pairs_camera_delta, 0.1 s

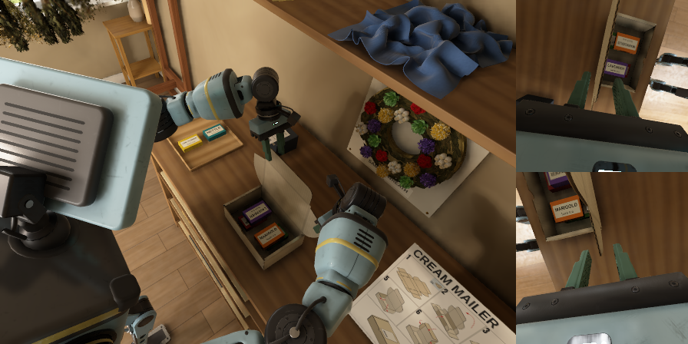R 181 145 841, -21 38 90, 82 -43 37, 36. L 49 -55 894, 15 80 58, -82 43 -38, 36. Base. Camera 946, 3 -62 -78

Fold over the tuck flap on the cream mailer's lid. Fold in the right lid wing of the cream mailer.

R: position x=-3 y=+5 z=+10 rotation rx=-0.1 ry=+0.4 rz=+0.0 grip=-4 | L: position x=+2 y=+9 z=+6 rotation rx=+0.2 ry=+0.1 rz=-0.4 grip=-4 | base forward=+0 left=+0 turn_left=+0.0
